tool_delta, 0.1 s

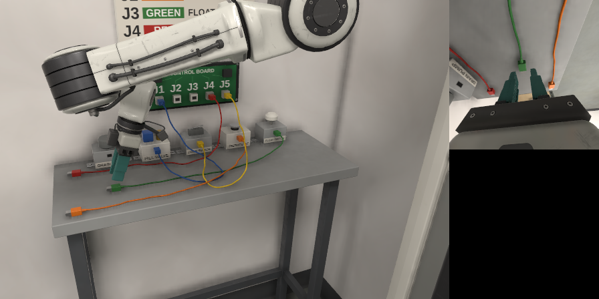R -276 469 862, -31 94 -14, 41 0 -91, 28. Base. Camera 1371, 1 42 91, 100 -2 0

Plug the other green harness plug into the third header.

R506499510502499506500 B500500500
